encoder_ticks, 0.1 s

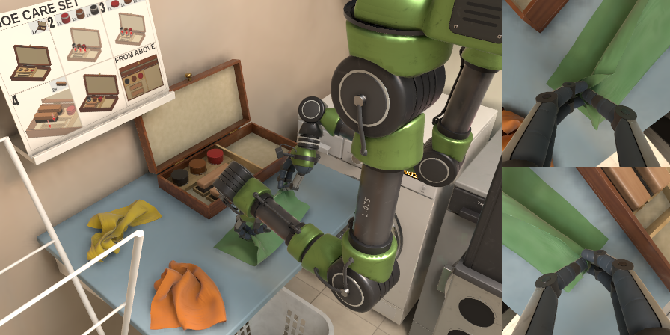R joints -8 -1 103 36 -109 45, 473 -83 953, 35 20 -91, 79 -59 18, 0, tips 0 -3 145, 12 2 146, -12 2 147. L joints -4 -8 109 35 -109 46, 430 117 942, 34 -15 -93, -74 -65 -17, 0, tips 0 2 144, 12 -7 148, -12 -6 145. Torso joints 769. Base. Camera -179 808 1815, 53 -61 -59, -75 -66 -1
1955,2033,3225,2458,808,2563,0,0,-3,145,12,2,146,-12,2,147,1997,1952,3291,2447,808,2574,0,0,2,144,12,-7,148,-12,-6,145,769,0,0,2048

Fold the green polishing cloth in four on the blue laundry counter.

1958,2089,3144,2485,816,2637,0,0,25,125,12,-21,133,-12,-24,131,2005,2005,3228,2475,803,2672,0,0,-26,125,12,20,133,-12,15,134,769,0,0,2048
